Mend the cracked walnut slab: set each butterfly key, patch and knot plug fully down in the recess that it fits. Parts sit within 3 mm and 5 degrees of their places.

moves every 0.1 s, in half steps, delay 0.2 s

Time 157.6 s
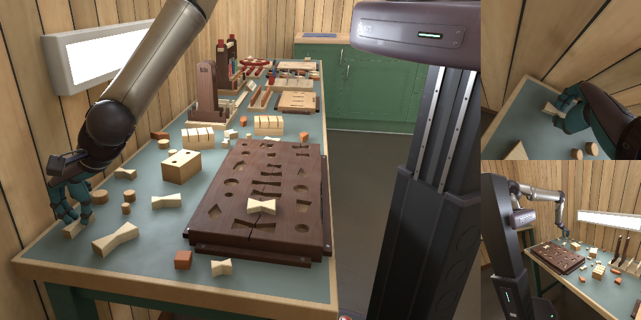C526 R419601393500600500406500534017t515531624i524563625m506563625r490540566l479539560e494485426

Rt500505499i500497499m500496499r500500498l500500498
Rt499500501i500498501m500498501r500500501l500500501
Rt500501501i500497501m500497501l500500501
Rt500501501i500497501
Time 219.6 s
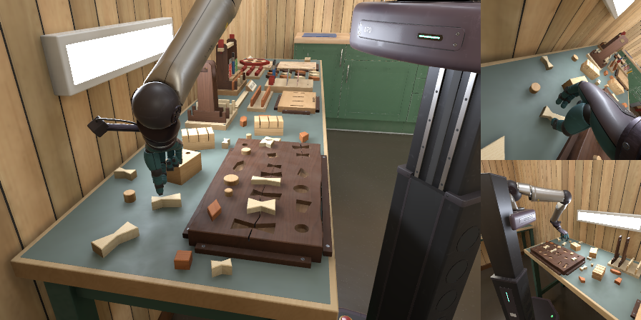C526 R456593414500600500479500598029t515525625i523569625m506569626r490540566l478539559e502486445

R502500500500502500500
hold
R504498501
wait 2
R502498500
hold
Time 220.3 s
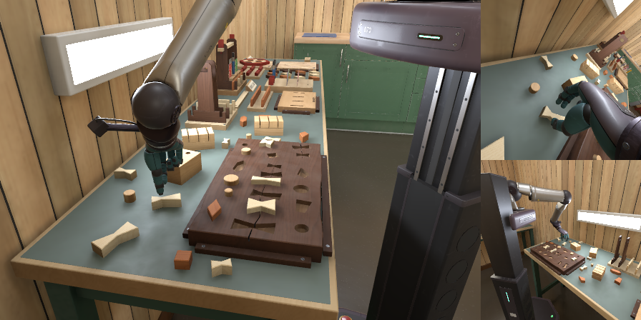C526 R456593414500600500479500598029t515525625i523569625m506569626r490540566l478539559e502486445

hold
R502514500
R502528500t500502499m500499499
R502540499t500506499i500499500m500497499r500500499l501501500
R502542499t500504500i500496500m500495500r500500501
R502534499r500500501
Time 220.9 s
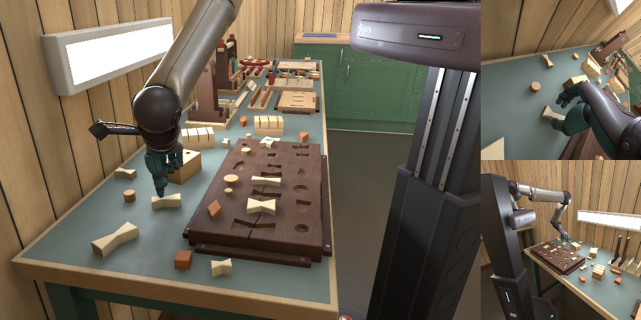C526 R456595414500600500479500598028t515526624i523569625m506568625r490540566l478539559e502487445

R502526500i500496500m500498500
Rt500505499i500499500m500498499r500500499
Rt499500500i500499500m500500499
Rm500501500
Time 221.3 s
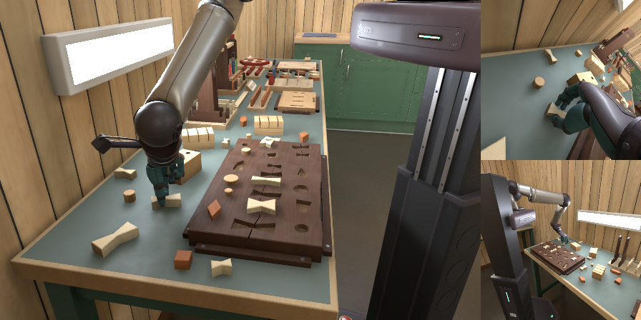C526 R456601414500600500479500598020t515529625i523565625m506564625r490540567l479539559e502491443

Rt500503500i500496500m500496500
Rm500496501
Ri500496500m500496500
Ri500499500m500500499
Rt500507498i500497499m500498499r500500499l500500499
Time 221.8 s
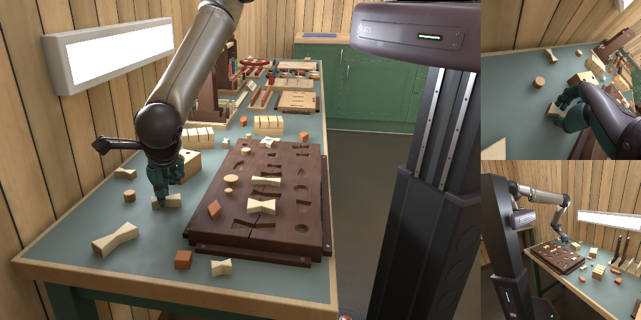C526 R456601414500600500479500598014t515533624i523562625m506561625r490540566l479540559e502492442

Rt501511496i499496498m500497498r500500497l500500497
Rt501508498i499497499
Rt501508498i499496499m499496499r500500497l501500497
Rm499496499r500500497
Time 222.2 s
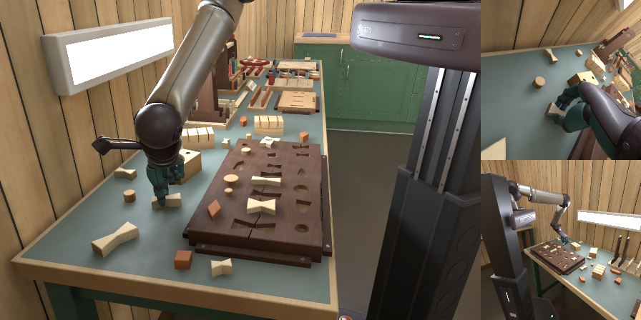C526 R456601414500600500479500598011t515535624i524561625m506560625r490540565l479540558e502492442

Rt501508497i500494498m500495498l500501498
Rt501509497m500495498r500500497l500500498
hold
Rr500501497l500501498
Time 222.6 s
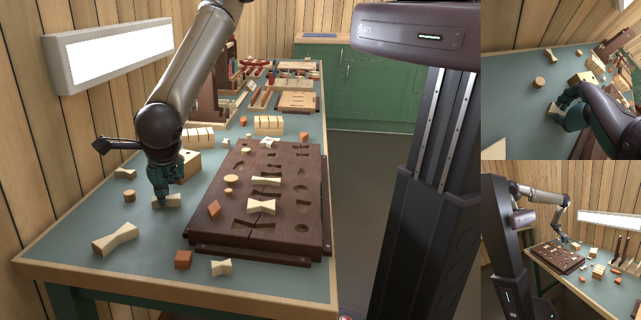C526 R456601414500600500479500598010t515535624i523561625m506560625r490540561l479540555e502492442

R502492499
R504476499
R511454499500502500500r500501499l500501498e504474516
R525432500500506500500e508460525
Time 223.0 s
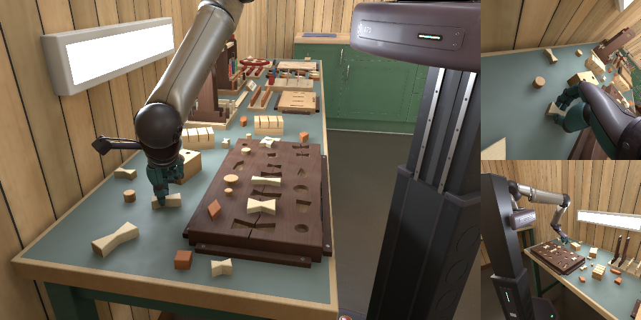C526 R456601414500600500479500598010t515535624i524560625m506560625r490541558l479541552e502491442

R550424498500514500500e512456532
R580428496500522500500t501510497i499495499m500495498r499501499e518464536
R603442493500528500500t501512497i499494499m500494498
R617458493500532500500t501513496i499493498m500493497r499501499
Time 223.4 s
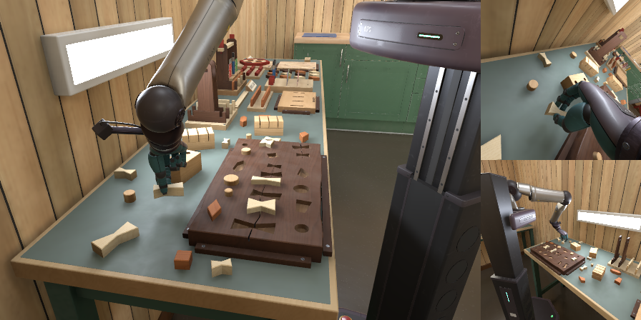C526 R459592414500600500482500598010t515535624i524560625m506560625r490541557l478542551e503486446

R626472493500534500500m499493497
R628482494500534498500
R630488494500534498500t501512496i499494498r500501500e524520529
R630494494500532498500e524528527
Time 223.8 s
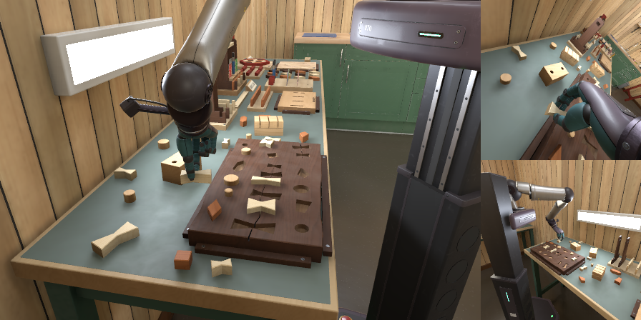C526 R477584413499600500499500600009t515535624i524560625m507559625r490542556l478542551e506482452

R628498494500530500500t501511497m500494498e525532525
R619504494500528500500e524536521
R600514495500524500500i499495499
R571524496500518498500t501510497m500495498
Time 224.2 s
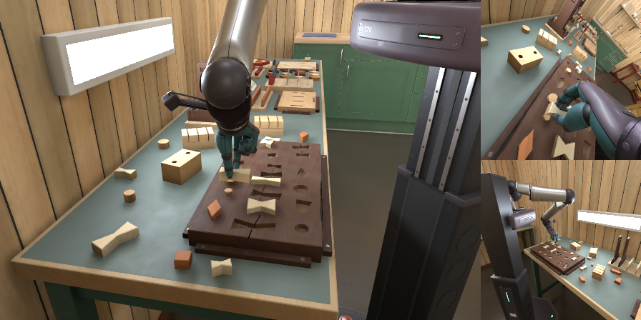C526 R498583412499600500517500598010t515535624i524560625m506559625r490543556l478542551e510486457

R544526499t501509497i499496499
R521524499t501508497m499496498
R508516500500502500500t501507498m499497498
Rt501506499i500497499l500500501
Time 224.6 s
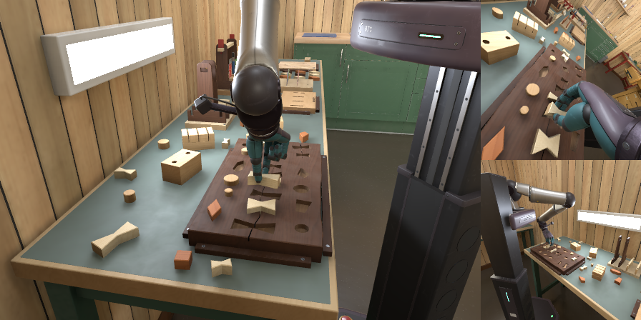C526 R511586411500600500528500596010t515535624i524560626m507559625r490543556l478542551e513491458

Rt501508498i500496499m500496499
Rt501510497
Rt501509497
Rt501508498
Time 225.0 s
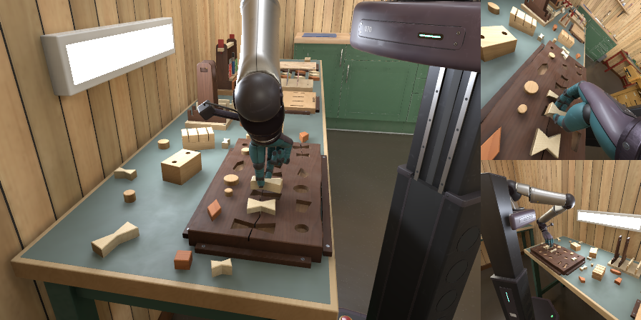C526 R512588411500600500529500596010t515534624i524560625m506559625r490543556l478542551e513492458

Rt501505498i499497498m500497498
Rt501505499i499497499r500499501l501499501
Ri499498499
Rt501509498i499496499m499496499
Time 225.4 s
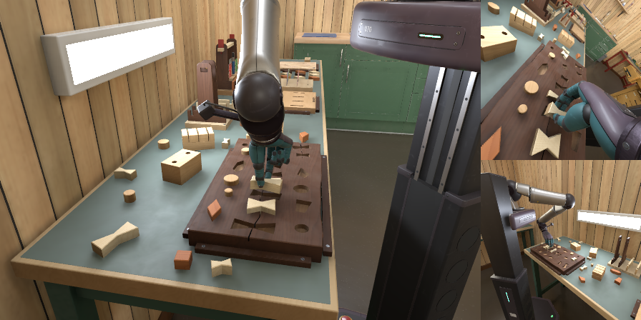C526 R512588411500600500529500596010t515534624i524560625m506559625r490543556l478542551e513492458

Rt501511496i499495498m499496498
Rt501510497r500501499l500501499
Ri500495499m500495498
Rt500510497i500494499
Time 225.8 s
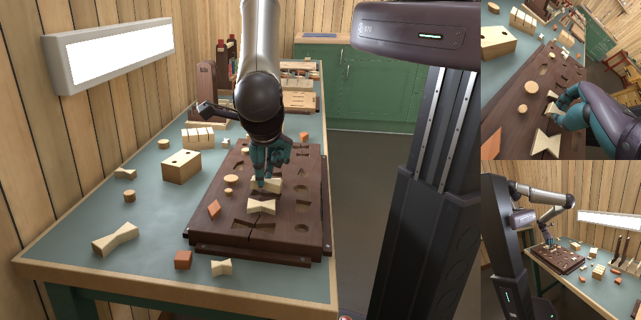C526 R512588411500600500529500596010t516535624i523560625m506559625r490542557l478541552e513492458

Rt501512496m500494498
R502504500t501511497i499494498
R502512500500498500500t501510497i499495498m500495498r500500499
R504518501500496500500t500508497i499496498
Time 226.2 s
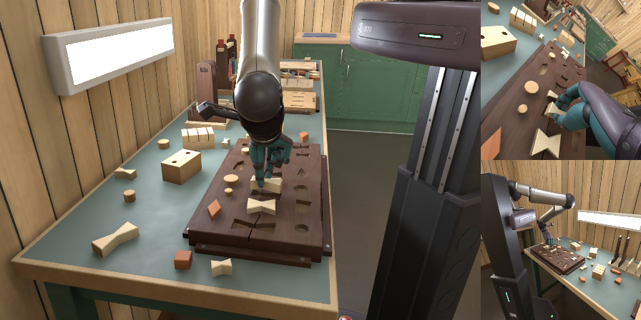C526 R512588411500600500529500596010t515535624i524560626m506559625r490543556l478542551e513492458

R502518499t500508498i500497499m500496499
R502516499t500507498
R502514500t501510497i499496499m499496498
R504510501t501509498i499496499
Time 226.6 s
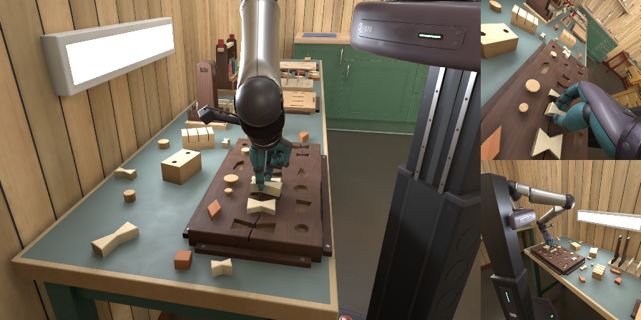C526 R512591411500600500528500596010t515534624i523560625m507559625r490543556l478542551e512493457

R502508500t500506498i499497499m499497498r500500501
R502506499t500505499i500497499l501499501
Rr500499502l501499502
Rt500506498
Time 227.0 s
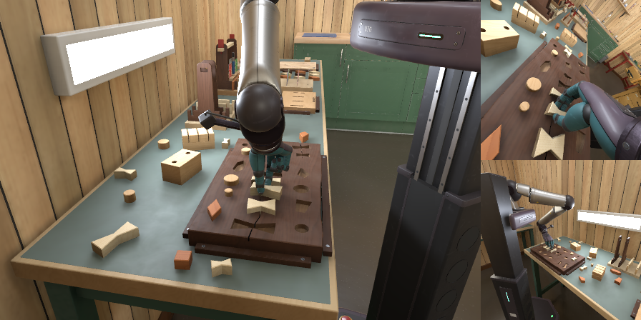C526 R512593411500600500528500596010t516534624i523560625m506559625r490543556l478542551e512495457

R502500500
hold
Rt500507498m500497499
Rt500509498i499496499r500500499
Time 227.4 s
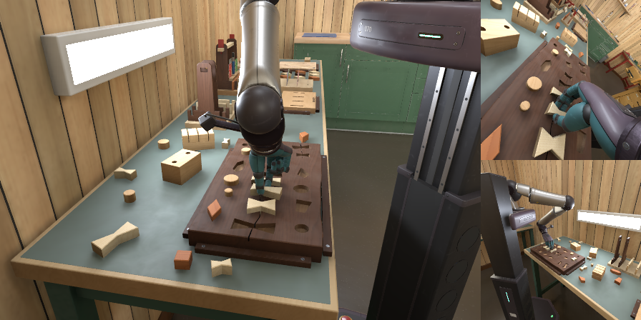C526 R512593411500600500528500596010t516534624i524560625m506559625r490542558l479541553e512495457

Rm500496499r500501499l500500499
Rr500501498l500501499
R502502500t500508498l500501499
R502504500t500506498m500497498
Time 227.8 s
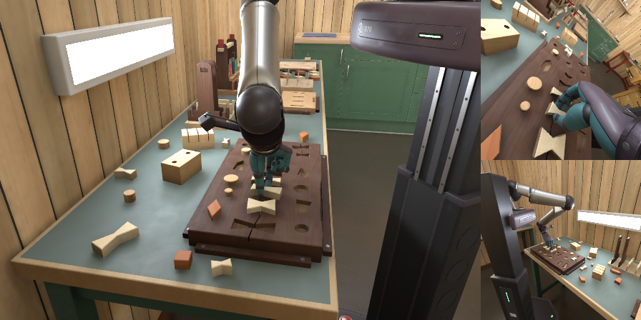C526 R512593411500600500528500596010t515535624i523560625m506559625r490542558l478541553e512495457

R502506499t500505498i500497499r500500501l501499501
R502504499t500504499i500498499m500498499
Rt500502500i500499500m500499500r500499500l500500501
Rt500499500i500501500m500501500r500500499l500501499
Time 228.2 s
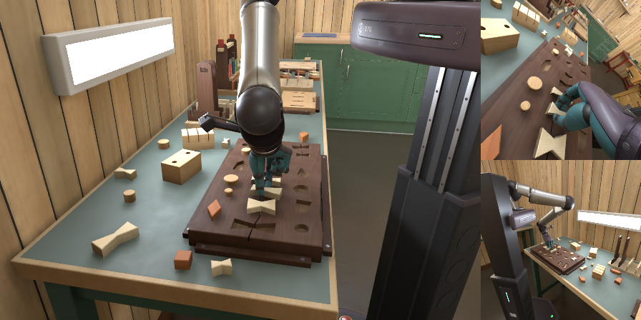C526 R512594411500600500528500596010t515534624i523560625m506559625r490543557l478542552e512495456

Rt500497500i500503500m500503500
Rt500495500i500505500m500505500
R502500500t500493500i500506500m500506500r500499504l500500502
Rt500493500i500503500l501498505
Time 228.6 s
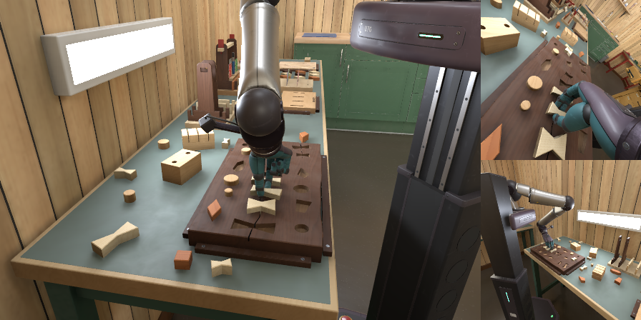C526 R512594411500600500528500596013t516533624i523562625m506560625r490543557l478542552e512495456

Rt499495500l500499503
Rt499495500i500501500m500502500r500498504l501497504
Rl500499504
R502494500r500499503l501499503
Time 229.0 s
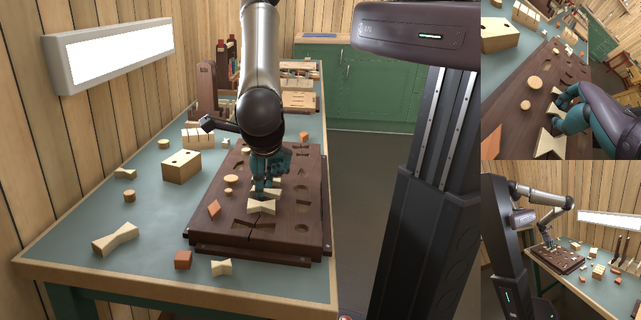C526 R512594411500600500528500596025t515526624i523567625m506566625r490542561l479540555e512495456

R502468499t500499500r500500502e504486509
R502440499t500501500r500500502l500500501e506468518
R502418500t500503500e508458518
R502416500e500438516
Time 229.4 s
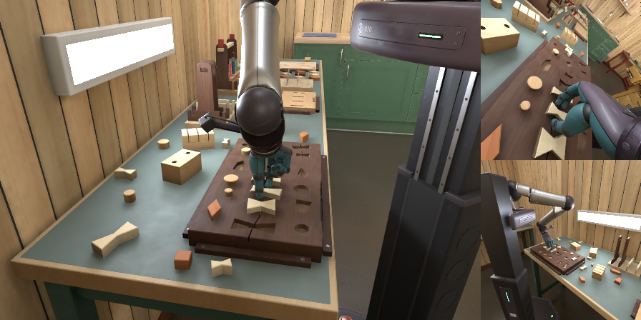C526 R512593411500600500528500596030t515523624i523568625m507568625r490540564l479539559e512495457

R502438500e496448507
Re492464498
R502488499
hold
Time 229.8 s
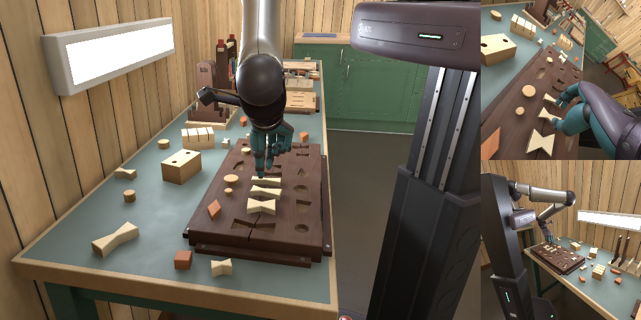C526 R512580411500600500528500596027t515526624i523568625m507568625r490540566l479539560e513486459

hold
hold
B499500497
B495499488
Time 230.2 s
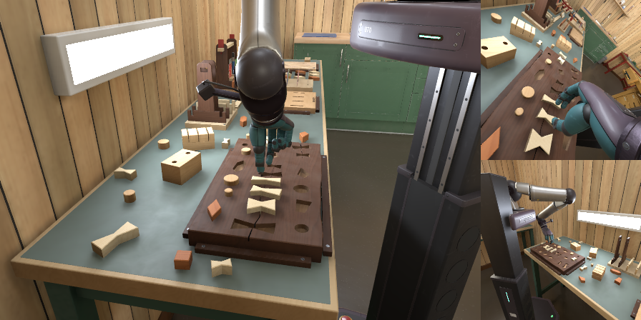C526 R512579411500600500528500596027t515526624i523568625m507568625r490540566l479539560e512485459

B489497474
B483496459
B478495447
B474494437
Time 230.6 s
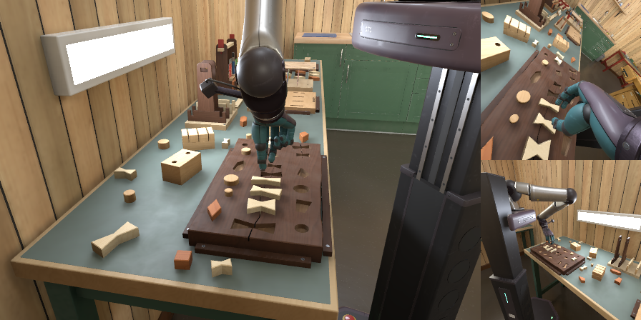C526 R514579416500600501532499595027t515526624i523568625m507568625r490540566l479539560e515485463

B471493430
B470493424
B469494422
B468494422
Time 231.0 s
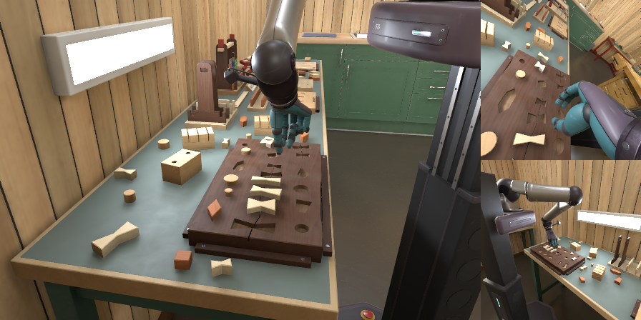C526 R527579437500600500549500587027t515526624i523568625m507568625r490540566l479539560e535485481

B469494425
B472494430
B476495439
B480495450
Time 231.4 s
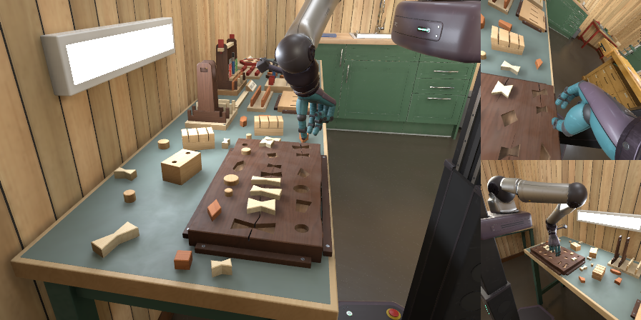C526 R546579458500600500567500574027t515526624i523568625m507568625r490540566l479539560e564485499

B485496462
B490497476
B496499489
hold
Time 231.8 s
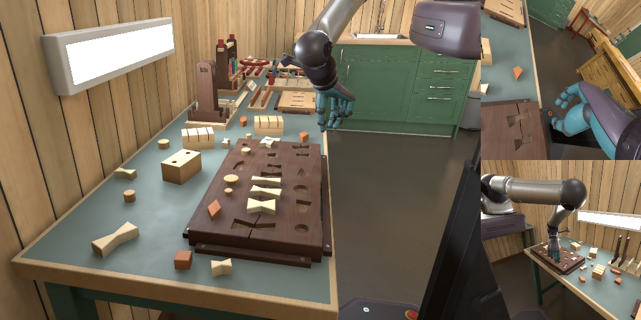C526 R560579468500600500577500564027t515526624i523568625m507568625r490540566l479539560e585485507

hold
hold
hold
hold
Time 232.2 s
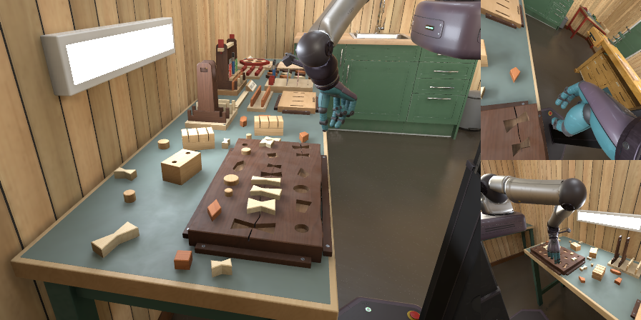C526 R561579469500600500577500564027t515526624i523568625m507568625r490540566l479539560e588485508

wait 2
Re502504500
R502498499e502506500
Re505504503
Re505506503
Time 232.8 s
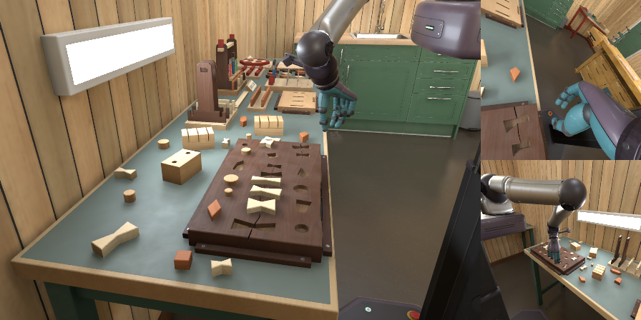C526 R561579469500600500577500563027t515526624i523568625m507568625r490540566l479539560e588485508

Re507508504
R500498498e506514501
Re507512504
Re507514504
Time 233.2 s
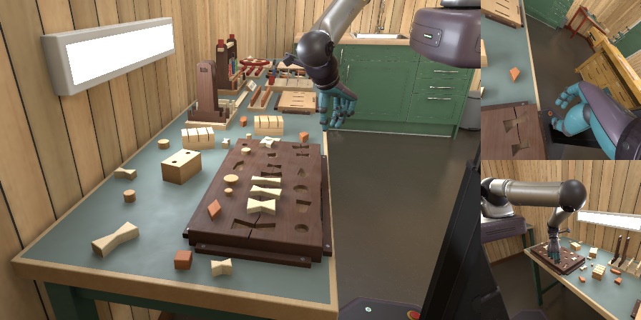C526 R561579469500600500577500563027t515526624i523568625m507568625r490540566l479539560e588486509

Re511518505
Re512518503
Re508512502
hold
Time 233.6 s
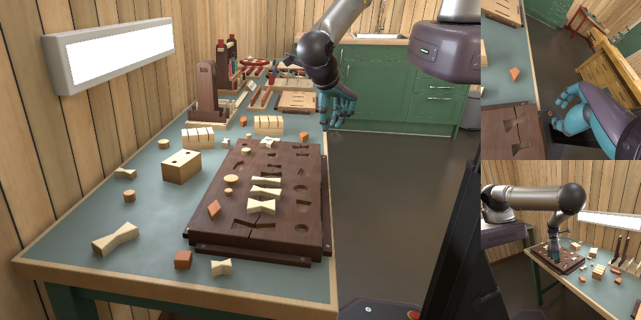C526 R561579469500600500577500563027t515526624i523568625m507568625r490540566l479539560e590488509

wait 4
Re500502500
hold
hold
hold
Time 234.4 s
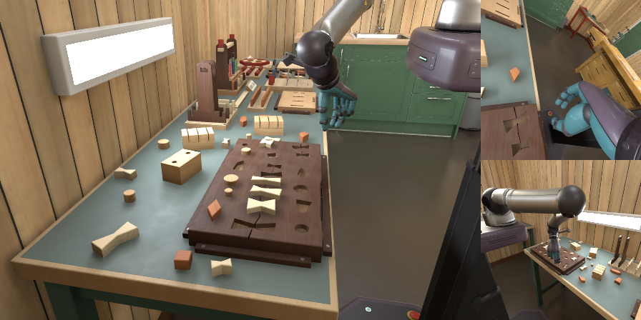C526 R561579469500600500577500563027t515526624i523568625m507568625r490540566l479539560e591490509

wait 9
R502498499
Re500498498
Re506504501
hold
hold
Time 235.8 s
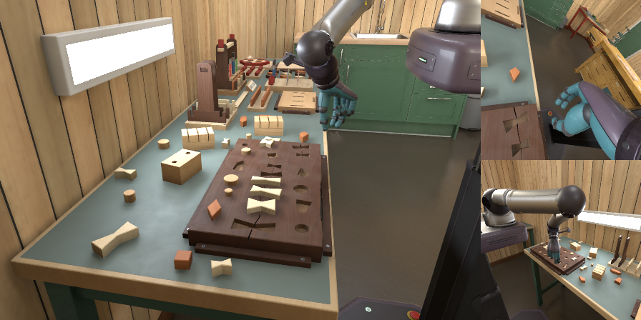C526 R561579469500600500577500563027t515526624i523568625m507568625r490540566l479539560e591490509

hold
R499502510500506500500t500496500i500504500m500504500e504490501
R496504524500512500500t500494500i500506500m500506500e504480499
R489508549500524500500e514464502
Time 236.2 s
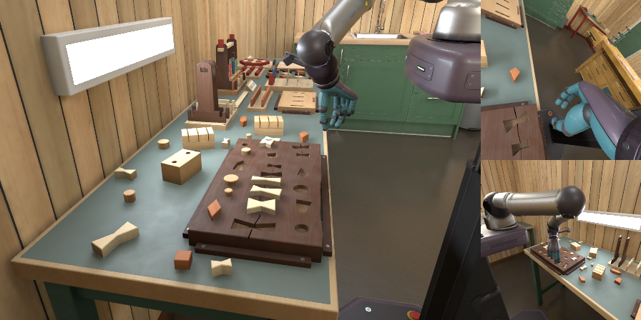C526 R561579469500600500577500563027t515526624i523568625m507568625r490540566l479539560e591490509

R484514570500532500500i500502500
R478520592500540500500
R477524604500544500500
R475528611500546502500e533514507
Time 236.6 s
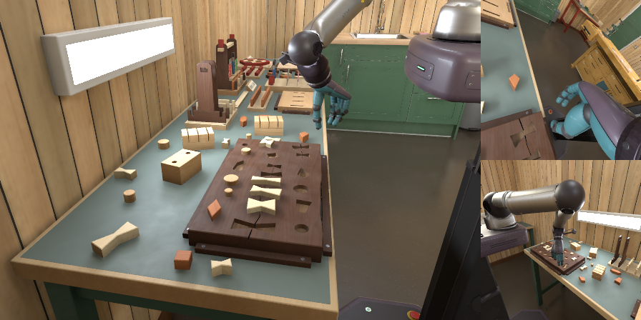C526 R559580477500600500585500553038t515520624i524573625m507574625r490540566l479539560e593486509

R474530615500546502500e526522505
R475532613501544502500e514530503
R477532606502540500500e503536503
R482530584502532500500e498532500
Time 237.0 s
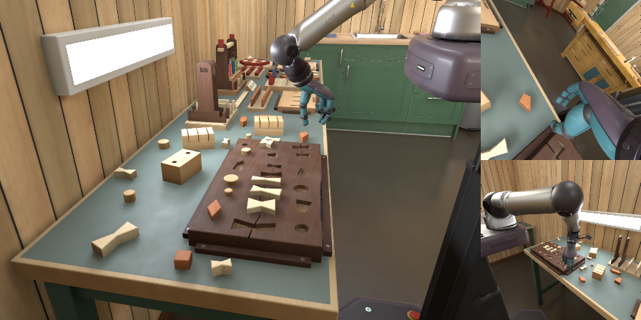C526 R554585495500600500596500529038t515520624i524573625m507574625r490540566l479539560e598488510

R487532557500522500500
R494528530
R497518512502506500500
hold
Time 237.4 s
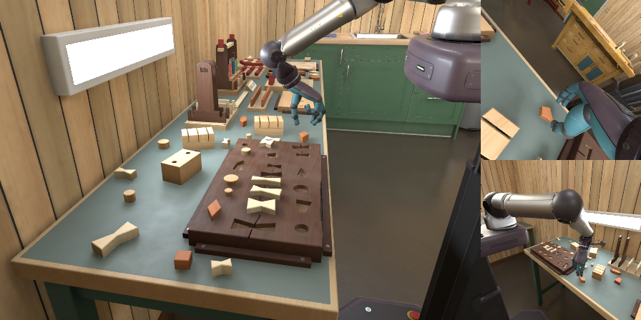C526 R551591509500600500599500512038t515520624i524573625m507574625r490540566l479539560e598493511

hold
hold
R502500499
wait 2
R502514499
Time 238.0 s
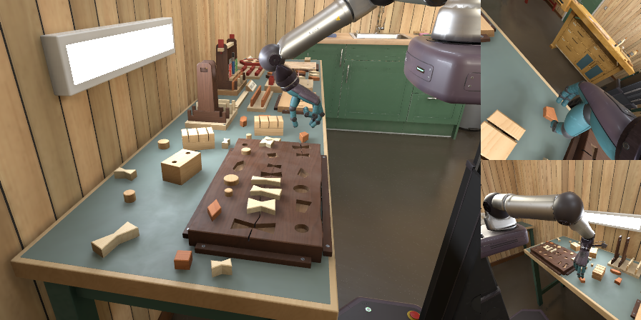C526 R551593510500600501600500510038t515520624i524573625m507574625r490540566l479539560e597495510

R504528499t500501500
R504540499t501506500i500497500m500498500
R504542499t500505500i500495500m500496500
R502536499m500496500
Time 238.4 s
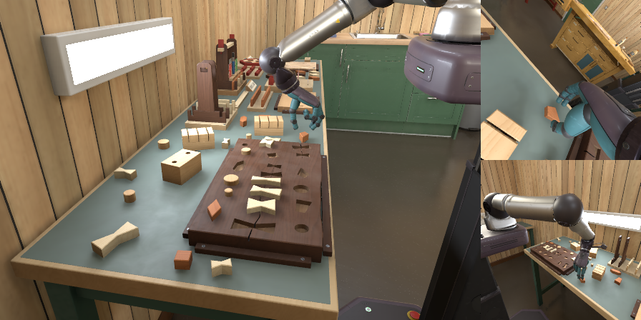C526 R551595510500600501600500510038t515521624i524573625m507574625r490540566l479539560e597496510

R502526499t500502500i500498500m500499500
R502514499t501508498i500496499m500497499r500501498l500500498
Rt500502500i500498500m500499500r500501500l501500500
Rt500498500i500501500r500500501l500500501
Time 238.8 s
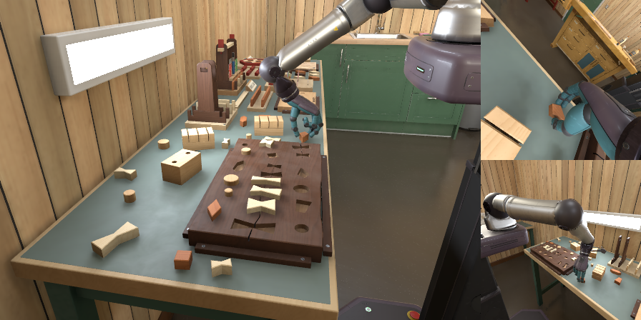C526 R551601510500600501600500510028t515526624i524568625m507570625r490540566l479539559e596500510

Rm500497501l500500501
Ri500501500m500496500
Rm500495500
Rt500503500i500498500m500499500
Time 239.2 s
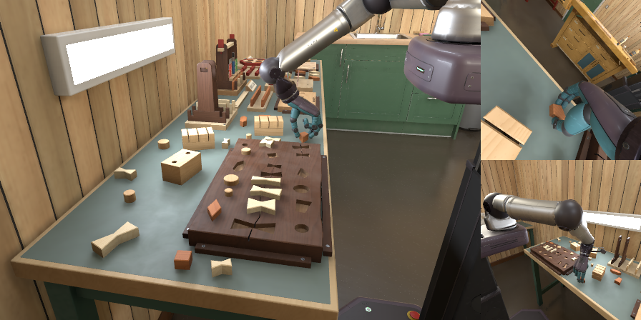C526 R552602510500600501600500510027t515526624i524568625m507567625r490540566l479539560e596500510

Rt501510498i500495499m500498499r500500498l500500498
Rt500504500i500495500m500499500r499500500l501500500
Rt500499500i500500501
Rt500504499i499497499m500497499r500501500l501500500
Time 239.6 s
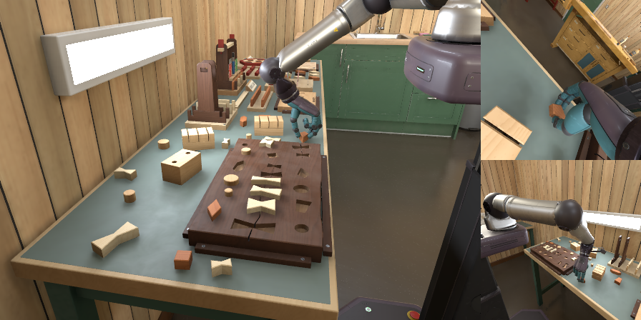C526 R552602510500600501600500510021t516530623i524567625m506564625r490540565l478539559e596500510

Rt501511497i499495498m499495498r500500497l500500497
Rt501514497i499493498m499494498
Rt501514496i499493498m500494498r500500497l501500497
Ri499492498m500494498r500500497l501501497
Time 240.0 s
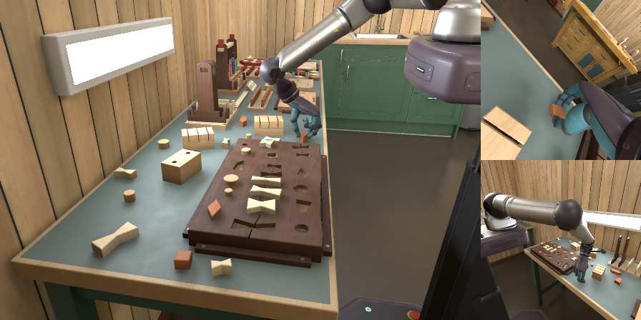C526 R552602510500600501600500510019t515530623i523566625m506562624r490540564l479539558e596500510

Ri499491498
Rr500500497l500500498
Rr500501497l500500498
hold
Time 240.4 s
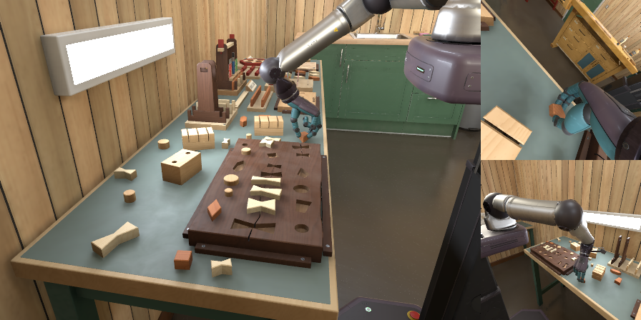C526 R552602510500600501600500510018t515531623i524566625m506562625r490540560l479540554e596500510

hold
R501480496500496500500t501512497r500501498l500501499
R500462492500490500500
R500450485500478500500
